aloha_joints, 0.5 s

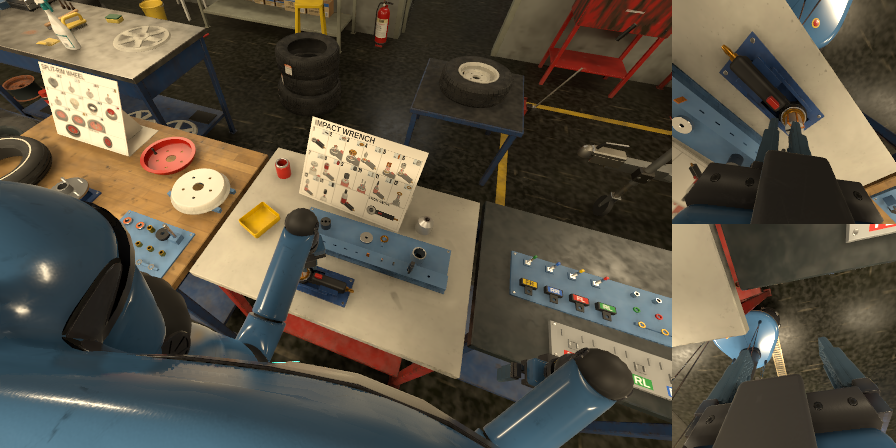R joints 36 -12 124 0 -112 -36, 291 -366 986, 0 0 -100, 0 -100 0, 94. L joints 1 -3 113 0 -109 -145, 403 228 967, 0 0 -100, -59 80 0, 17. Torso joints 819. Base. Camera 89 36 1733, 52 18 -83, 34 -94 1
[0.014, -0.060, 1.971, -0.008, -1.910, -2.523, 0.19, 0.632, -0.215, 2.168, 0.003, -1.958, -0.631, 1.00, 0.819, 0.000, 0.000, 0.000]

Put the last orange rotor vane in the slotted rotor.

[-0.199, 0.163, 1.649, -0.007, -1.819, -1.807, 0.19, 0.632, -0.216, 2.168, 0.003, -1.958, -0.631, 1.00, 0.819, 0.000, 0.000, 0.000]
